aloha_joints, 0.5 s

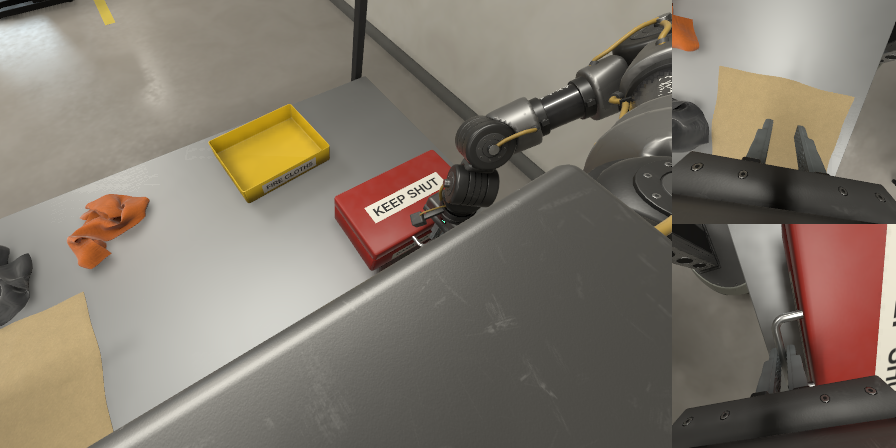R joints 74 71 -121 131 -56 -33 52, 258 -407 90, 0 -1 -100, 100 -1 0, 10. L joints 98 66 -122 104 -60 4 36, 439 456 174, 1 -14 -99, -100 0 -1, 31. Torso joints 863. Base. Head -31 61. Camera 106 -34 741, 42 -25 -87, -52 -86 0
[1.710, 1.150, -2.136, 1.811, -1.044, 0.062, 0.632, 0.28, 1.292, 1.237, -2.114, 2.290, -0.969, -0.573, 0.905, 0.09, 0.863, 0.000, 0.000, 0.000, -0.543, 1.065]

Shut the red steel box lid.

[1.710, 1.149, -2.136, 1.810, -1.044, 0.063, 0.632, 0.28, 1.276, 1.241, -2.114, 2.283, -0.942, -0.589, 0.891, 0.06, 0.863, 0.000, 0.000, 0.000, -0.543, 1.065]
